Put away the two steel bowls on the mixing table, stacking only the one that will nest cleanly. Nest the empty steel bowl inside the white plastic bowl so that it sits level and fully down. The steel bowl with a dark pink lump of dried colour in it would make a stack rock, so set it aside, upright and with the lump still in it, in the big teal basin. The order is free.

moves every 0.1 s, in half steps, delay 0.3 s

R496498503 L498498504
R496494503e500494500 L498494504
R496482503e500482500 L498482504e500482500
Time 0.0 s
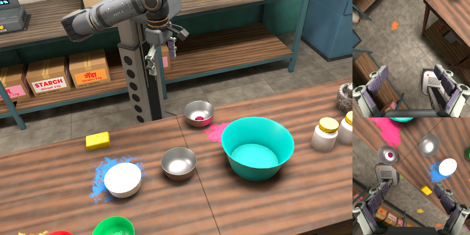C541 R486635467500600500449500414106e415607495 L587629637541591492459511410106e546606716

R496462503e499460502 L498462504e500464500
R496444503e496430505 L499444502e495442502
R498430504e490400511 L497430501e488422505
R499428502e493402510 L497430501e489422504
R498430504e495412506 L496432503e492426503
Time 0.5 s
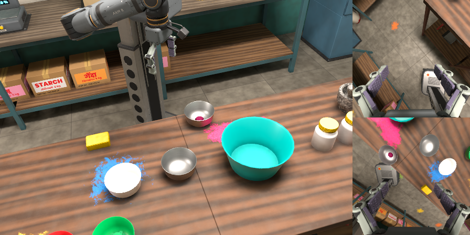C541 R486633467500600500449500414106e415605495 L587627637541591492459511410106e546604716

R497436501e500436500 L499436502e500440500
R499446502e507474490 L500446500e511456496
R499464502e510498489 L500464500e513474495
R499482502e509508491
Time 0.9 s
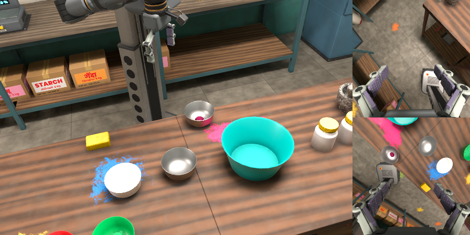C541 R486622467500600500449500414106e414590496 L587616637542591492458511410106e545592716

Re504504497
hold
hold
hold
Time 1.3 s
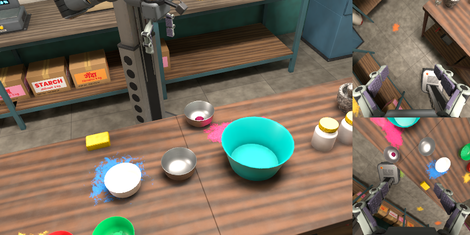C541 R486615467500600500449500414106e415587495 L587609637541591492459511410106e546586716

R499502502
R504516500498498499500e504512497
R512534499498494499500e510528494
R521556499498492499500e516552490
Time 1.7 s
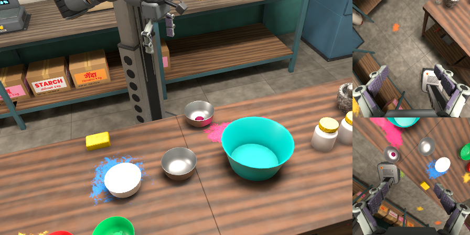C541 R486615467500600500449500414106e415587495 L587609637541591492459511410106e546586716

R530576499496490498500e520564490
R539596501495486497500e525580490 Le503504499
R549616508494484495500e531596495
R557630516495482493500 Le505506498
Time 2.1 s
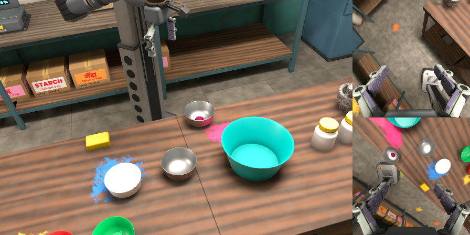C541 R488620467500600500450500413106e416590494 L587609637541591492459511410106e546586716

R562642528494482490500 L498498504
R566648539492482489500
R569652554491482487500
R572650566491482482500
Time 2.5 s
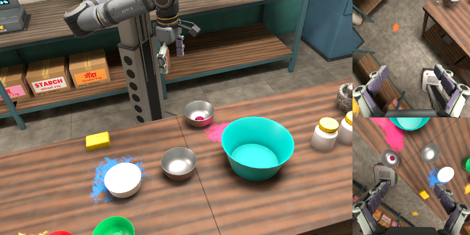C541 R495637467502600497458498409106e420604493 L587609637541591492459511410106e545584716

R569644578490486480500
R565634590491488478500
R560622596489492477500
R554606600489498477500
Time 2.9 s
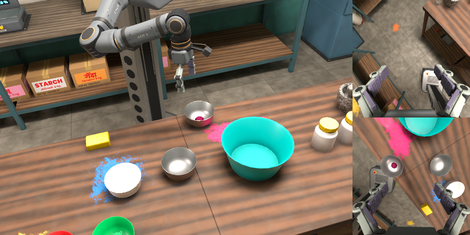C541 R506661474508599494467497406106e426627498 L587609637541591492459511410106e546586716

R546590598489502477500
R535572593490506480500
R524558587489510481500 Le504508497
R513544578490512484500
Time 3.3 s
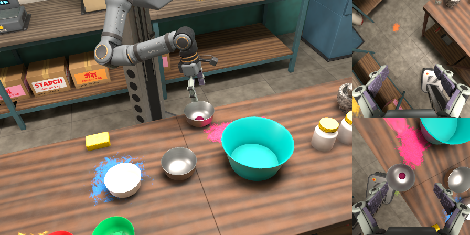C541 R516682488520597489472496404106e429650515 L587609637541591492459511410106e546586716

R505532567491516487500
R497522556491516491500
R491516547492518494500
R486512538493516497500
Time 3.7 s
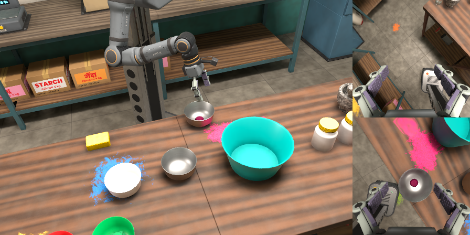C541 R522693502530594483467493406106e432663540 L587609637541591492459511410106e546586716

R484506528494516499500
R485504522494512499500
R487502514496510500500
R489502508
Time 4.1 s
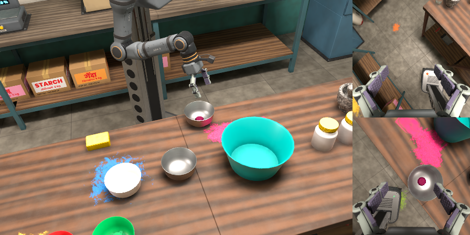C541 R521696511532591475458491410106e433667560 L587609637541591492459511410106e546586716

hold
hold
hold
R497498501
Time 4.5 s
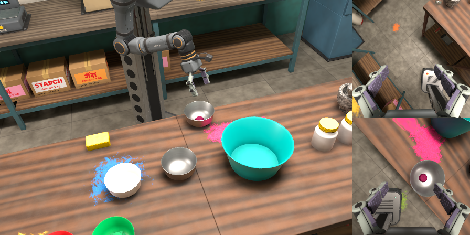C541 R519697514531591471453488413106e435667571 L587609637541591492459511410106e546586716

R497498501
R498502499500500500484
R500514496
R504530491500500500460
R511550487500500500460
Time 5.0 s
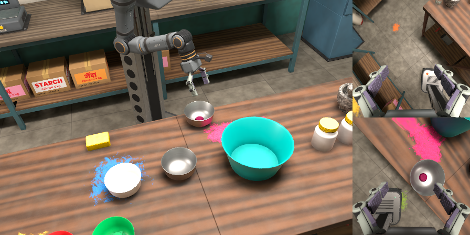C541 R519697514531591471452488413106e435667572 L587609637541591492459511410106e546586716

R514562485500500500460
R514564485500500500460
R511554486500500500468
R507538490
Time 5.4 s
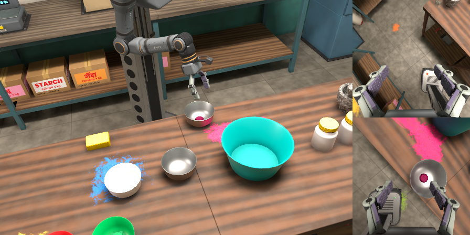C541 R520701513530591471452488413083e435667571 L587609637541591492459511410106e546586716

R503524495
hold
hold
hold
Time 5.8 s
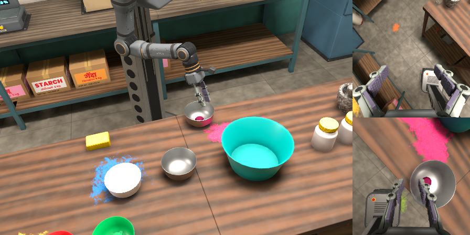C541 R522711510530591471452488413037e436667568 L587609637541591492459511410106e546585716

R498498499
hold
hold
R496496498
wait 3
R498498499500500500463
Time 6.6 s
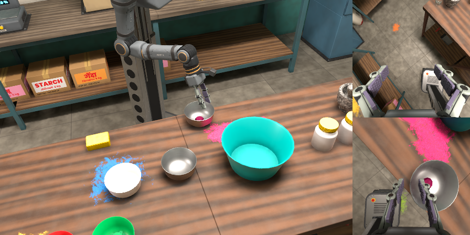C541 R523712510530591471452488413037e436667568 L587609637541591492459511410106e546585716

hold
hold
hold
hold
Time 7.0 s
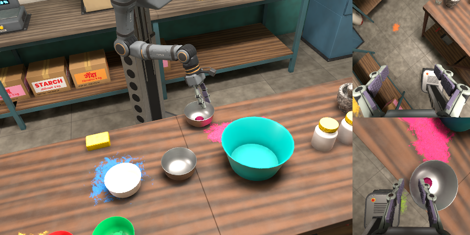C541 R522712510530591471452488413033e436667568 L587609637541591492459511410106e546585716

hold
hold
R497490501
R497476501
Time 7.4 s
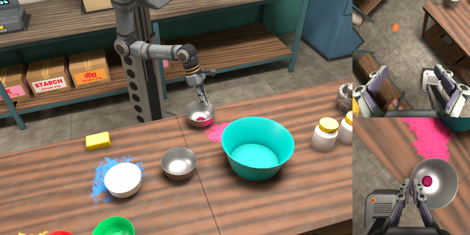C541 R522712510530591471452488413006e436667568 L587609637541591492459511410106e546585716

R496454498
R496436498
R498434499
R498444499
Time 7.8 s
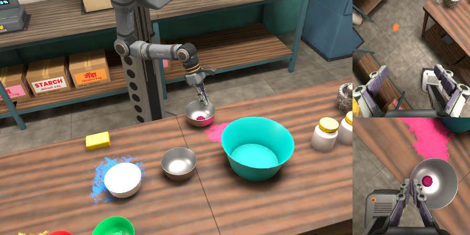C541 R522710510530591471452488413005e436667568 L587609637541591492459511410106e546585716

R498466499
hold
hold
hold
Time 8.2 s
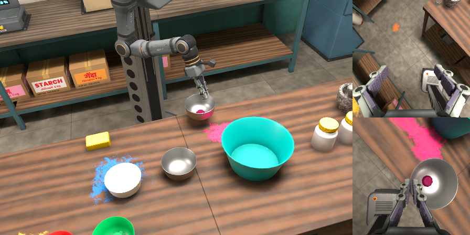C541 R522701510530591471452488413005e437667567 L587609637541591492459511410106e546585716

R500488496
R505474489
R515452474
R527434458500498500500
R542422436 Le505510498
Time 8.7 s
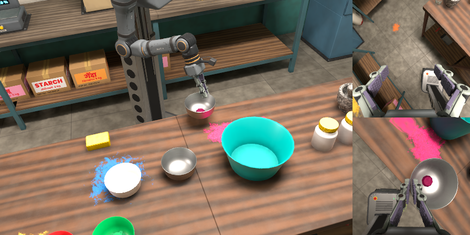C541 R522699510530591471452488413005e437668566 L587609637541591492459511410106e546585716

R553420419500496500500
R563426402
R570436394498496499500
R575448387
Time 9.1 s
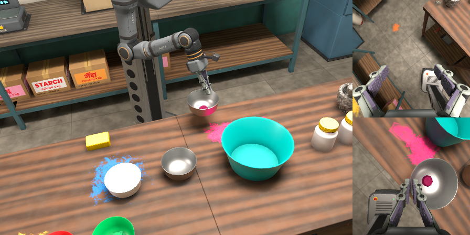C541 R526691505530591471453488413005e442668556 L587609637541591492459511410106e546585716

R578458385498496499500
R579468383
R580476381498496499500
R581484379498496499500
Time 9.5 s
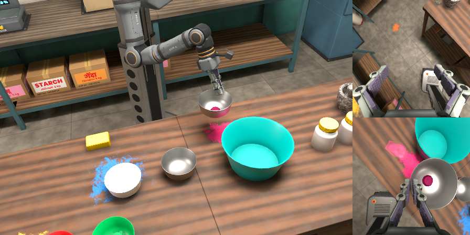C541 R537680488530591472455488412005e454664536 L587609637541591492459511410106e546586716

R580492381
R573498391
R564502404496498500500
R548504428
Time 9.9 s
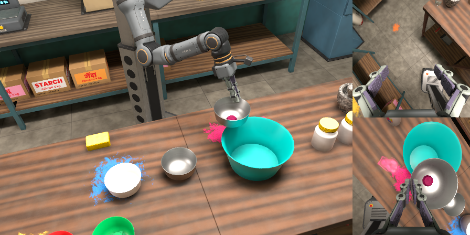C541 R550676469530592473457488411005e469655524 L587609637541591492459511410106e546586716

R535504450
R519502474496498498500
hold
hold
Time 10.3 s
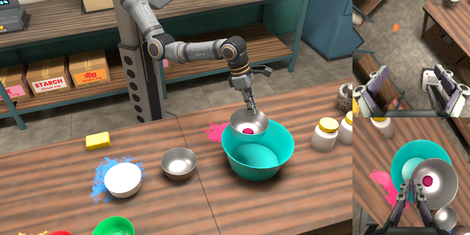C541 R562677452530592474458488410005e482644517 L587609637541591492459511410106e546586716

hold
hold
hold
hold
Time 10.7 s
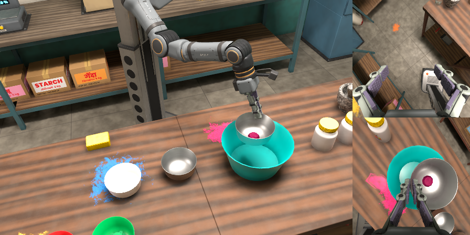C541 R564677449531591473458487410005e485641515 L587609637541591492459511410106e546586716

hold
R496498503
hold
R496498503
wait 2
R497510501
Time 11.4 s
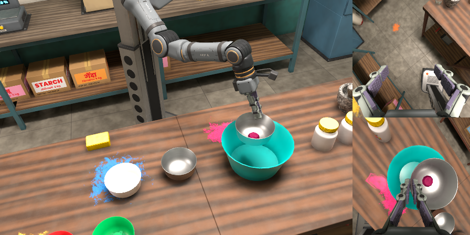C541 R564677449531591473458487410005e485641516 L587609637541591492459511410106e546586716

R497528501
R497558501
R497584501
R497604501
R496614500
R496608500
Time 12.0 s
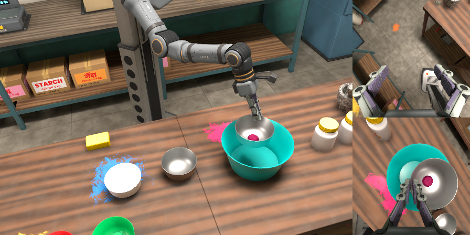C541 R564681449531591473458487410005e485642516 L587609637541591492459511410106e546586716

R496596500
R497572501
R496552503
R497530501
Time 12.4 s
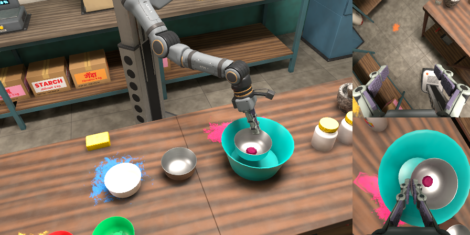C541 R564699449531591473458488410005e485643518 L587609637541591492459511410106e546586716

R497518501
hold
hold
hold
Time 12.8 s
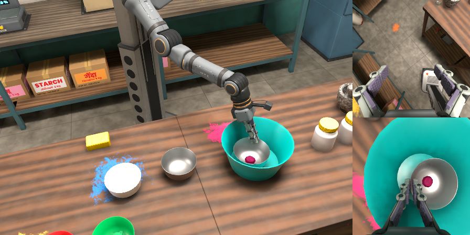C541 R564709449531591473458487410005e487642518 L587609637541591492459511410106e546586716

hold
R496498503500500500524
hold
hold
hold
